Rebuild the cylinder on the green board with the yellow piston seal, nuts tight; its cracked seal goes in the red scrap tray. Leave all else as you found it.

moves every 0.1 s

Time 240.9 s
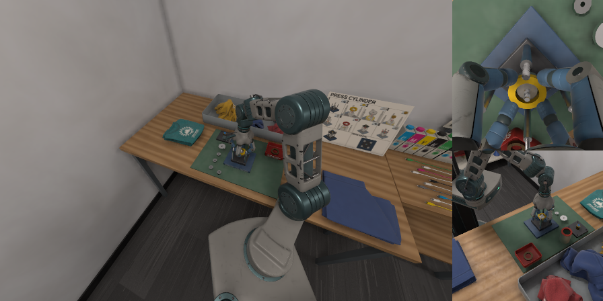C550 R520656385500600500538500592041t500470657i530500657m500530658r470500658e545552330

R500505500
R500505500
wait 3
Rt500508497i489499496m500487495r512499495
Rt500503499i496500499m500496499r504500499
Rt500499500i501500500m500501500r499500500
Rt500497500i503500500m500503500r497500500
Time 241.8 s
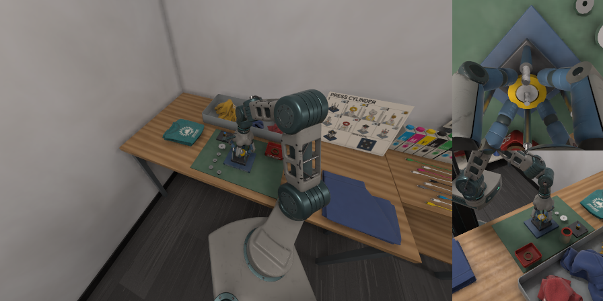C550 R520658385500600500538500592043t500469657i531500657m500531658r469500658e545553331

Rt500495500i505500500m500505500r495500500
Rt500495500i506500500m500506500r495500500
Rt500497500i504500500
Rm500502500
Rm500500499
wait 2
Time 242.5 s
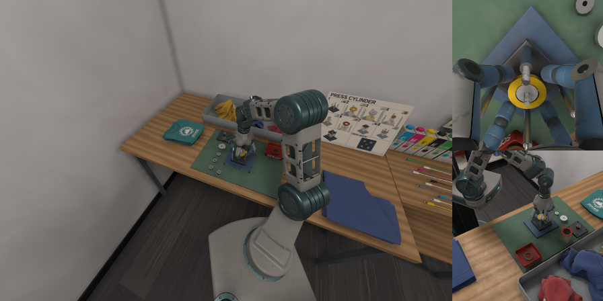C550 R520658385500600500538500592054t500463657i537500657m500536658r463500658e545553331

R500496500r501500500
R500491500
R500483500
R500475500
R500464499
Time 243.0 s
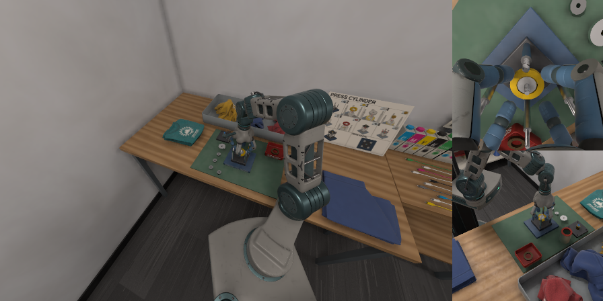C550 R520651385500600500538500592054t500463657i537500657m500536657r464500658e546551328

R500455500
R498450502e506495488
R493452506e501498495
R480469516
R466489528
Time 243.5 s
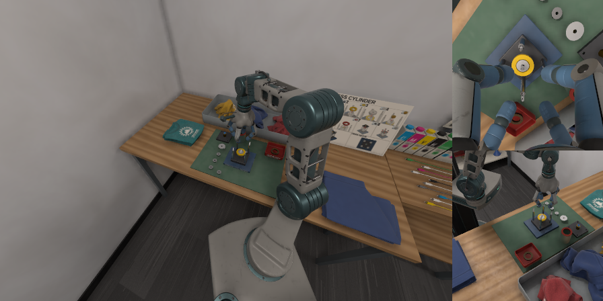C550 R516628389500600501538500592054t500463657i537500657m500536657r464500658e546549325

R458504534
R459512533
R466525527
R473538522
R481544516
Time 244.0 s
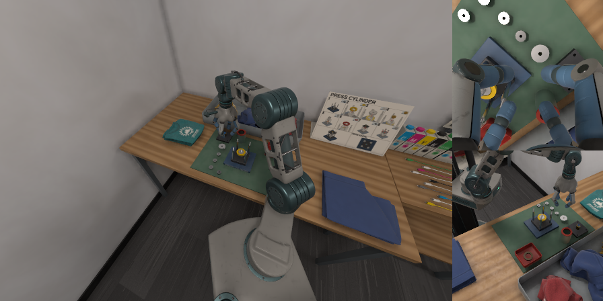C550 R497637403500600499538501592054t500463657i537500657m500536657r464500658e531558342

R486544512
R490537508
R494528505
R497515502
R499505501
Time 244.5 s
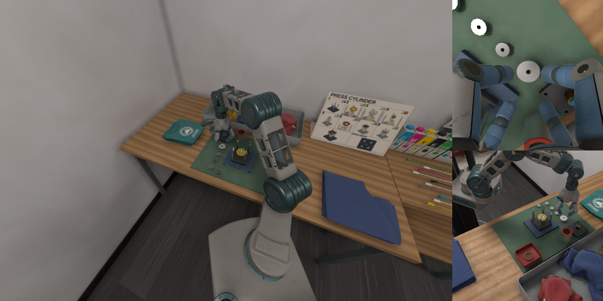C550 R492654407500600500538500592054t500463657i537500657m500536657r464500658e525564348

hold
hold
hold
R500512500500501500500e501507503
R500525500
R500530500
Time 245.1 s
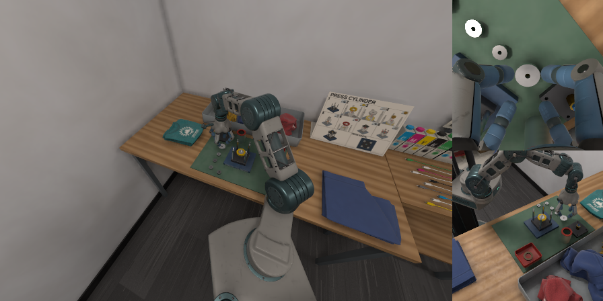C550 R492659408500600500539500592054t500463657i537500657m500536657r464500658e525567349

R499527500
R500520500
R501513500
R500509500
R500507500
